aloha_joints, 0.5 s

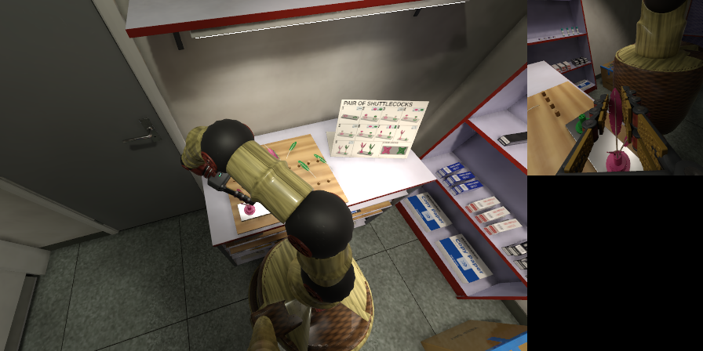R joints -27 22 52 69 -16 107 -10, 369 89 186, -70 -64 -31, -68 74 -1, 22. Torso joints 241. Camera 42 171 897, 49 -19 -85, -35 -94 0
[-0.464, 0.386, 0.905, 1.210, -0.279, 1.870, -0.167, 0.17, 0.241]

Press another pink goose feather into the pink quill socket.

[-0.464, 0.404, 0.909, 1.203, -0.277, 1.856, -0.162, 0.13, 0.241]
